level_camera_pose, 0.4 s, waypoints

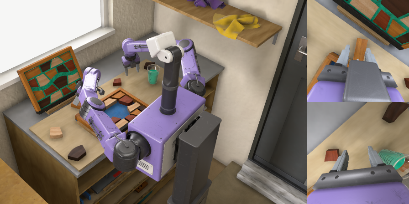R -57 1372 1856, 7 97 21, 92 -15 36, 60. L -336 1380 1588, -42 90 13, 31 0 95, 48. Base. Camera 1457, 3 65 76, 100 -5 0
R486843714507597521592485536060 L416845647458590513531500595048 B500500500

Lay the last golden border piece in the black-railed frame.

R509845749505597522598500480060
